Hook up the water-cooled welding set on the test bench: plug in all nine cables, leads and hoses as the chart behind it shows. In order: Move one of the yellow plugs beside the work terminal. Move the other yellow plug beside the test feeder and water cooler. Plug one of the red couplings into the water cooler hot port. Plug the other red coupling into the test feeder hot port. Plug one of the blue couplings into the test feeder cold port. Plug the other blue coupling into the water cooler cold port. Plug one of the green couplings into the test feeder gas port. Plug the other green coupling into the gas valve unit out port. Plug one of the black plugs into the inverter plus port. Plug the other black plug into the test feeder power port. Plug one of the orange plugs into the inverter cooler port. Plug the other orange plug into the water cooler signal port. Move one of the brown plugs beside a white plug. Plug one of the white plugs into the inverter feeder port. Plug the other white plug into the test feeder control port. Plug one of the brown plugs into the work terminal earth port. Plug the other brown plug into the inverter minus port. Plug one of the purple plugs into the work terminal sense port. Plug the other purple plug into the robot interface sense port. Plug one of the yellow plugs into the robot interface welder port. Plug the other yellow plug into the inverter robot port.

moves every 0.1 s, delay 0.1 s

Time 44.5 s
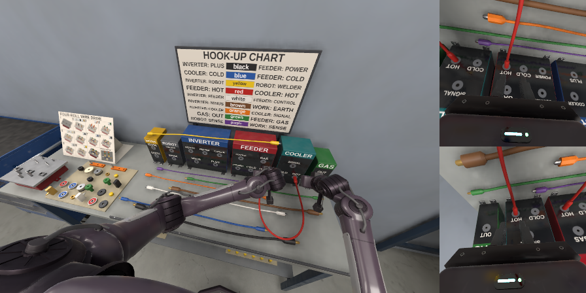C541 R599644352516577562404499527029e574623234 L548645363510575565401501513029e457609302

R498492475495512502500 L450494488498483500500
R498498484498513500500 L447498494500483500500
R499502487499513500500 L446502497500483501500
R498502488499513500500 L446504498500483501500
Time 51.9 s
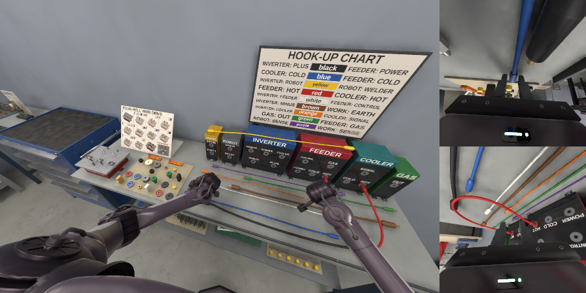C541 R614649333560575528457500590029e598611228 L453679361436574521469500405024e424614293

L500500499500500500476
hold
hold
hold
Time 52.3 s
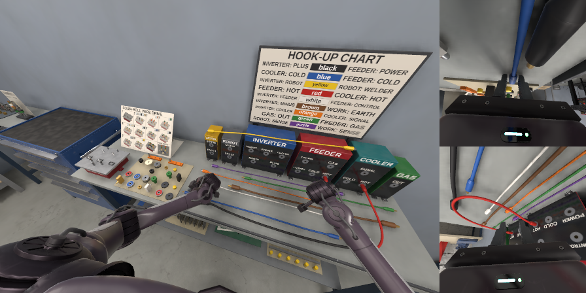C541 R614649333560575528457500590029e598611228 L454679361436574521469500405024e424614293

hold
hold
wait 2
R499498497500504501500 L497484499504502500500
R498498495501508502500 L494468499509505500500
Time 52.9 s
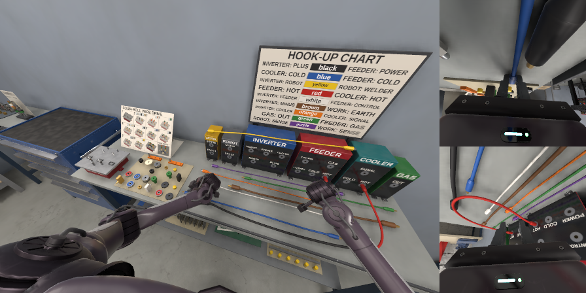C541 R614649333560575528457500590029e598611228 L454679361436574521469500405016e424614293

R496497493501511502500 L492457498512507500500
R495498490500513502500 L492452497514508501500
R493500484500514502500 L496454498515508502500
R490504477501515502500 L501462501516507502500
